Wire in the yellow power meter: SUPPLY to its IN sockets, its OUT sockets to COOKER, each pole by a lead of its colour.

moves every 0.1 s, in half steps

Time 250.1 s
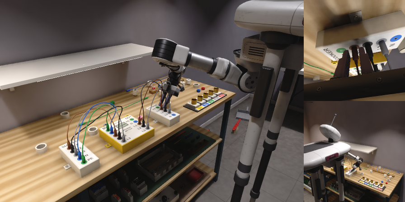C526 R512635519459582460570500429020e511546466

R519466525502500498500
R518474535508500494500
R510492548519500487500
R501512560533500478500
R491524570545500472500
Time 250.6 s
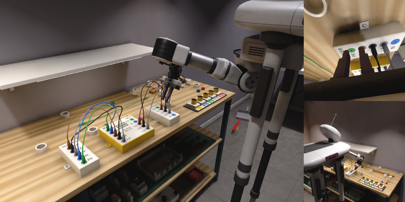C526 R515630530467590471570503429020e511547465

R484530579553500468500
R480532581554502465500
R478534581554506463500
R476532579554508461500
R472530577552508458500
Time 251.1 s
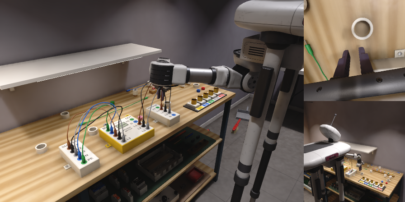C526 R511638548495599513571513430020e508568450

R465524574546508454528e505624482
R455512568542508450500
R443496559538508448500
R428478545532506450500
R423472532526506455500
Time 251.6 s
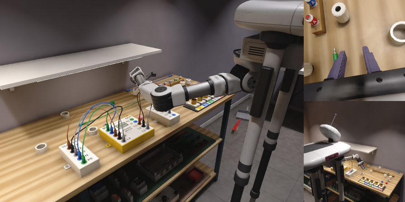C526 R496639567541577549571507430043e509594455

R427476523522504463500
R443492515517502473500
R460512508511500481500
R478520503506500490500
R490512500
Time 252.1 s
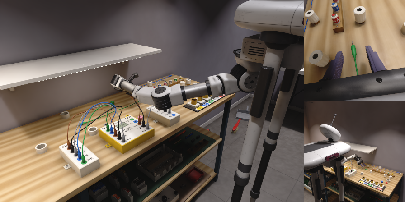C526 R483638570559557557570500428048e510600470

hold
hold
hold
hold
R504506506500498500472
R509512512
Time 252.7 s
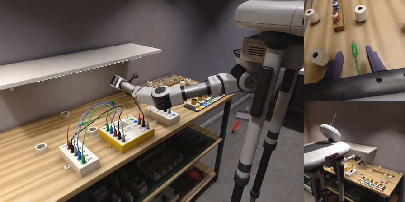C526 R483638571558557558570500429048e510600470

R515520521
R519524525
R519526523
R513524517500498502500
R508522510
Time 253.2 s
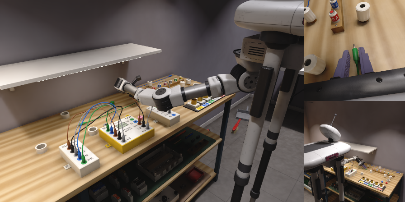C526 R487644576558557558571500429020e512603473

R504520504
R502516500
R500512500
hold
hold
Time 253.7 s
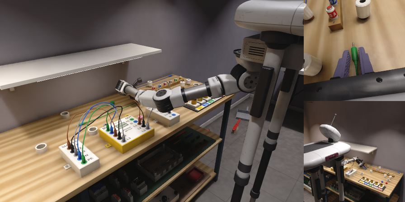C526 R488647577558557559571501430020e512605473

R498506500498500500480
hold
hold
hold
hold
